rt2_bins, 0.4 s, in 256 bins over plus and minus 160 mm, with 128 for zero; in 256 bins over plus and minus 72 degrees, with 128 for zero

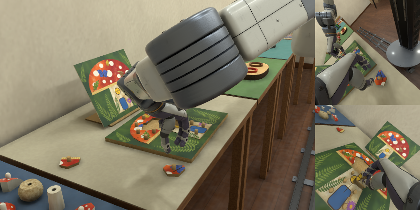R 453 -26 62, 7 16 -99, 96 24 10, 4, tips 16 36 125, 24 57 126, 7 53 126, -10 41 60, -22 40 55. L 372 211 70, 0 0 -100, 26 96 0, 33, tips 14 -23 124, 24 -71 125, 6 -71 125, -10 -40 66, -21 -39 60. Base. Camera 82 882 483, 41 -83 -38, -90 -44 -2

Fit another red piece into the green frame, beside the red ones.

0 128 130 120 128 128 128 255 128 128 128 128 128 128 128 128 128 128 128 128 128 128 128 124 138 122 129 128 130 166 128 128 128 128 128 128 128 128 128 128 128 128 128 128 128 128 128 128
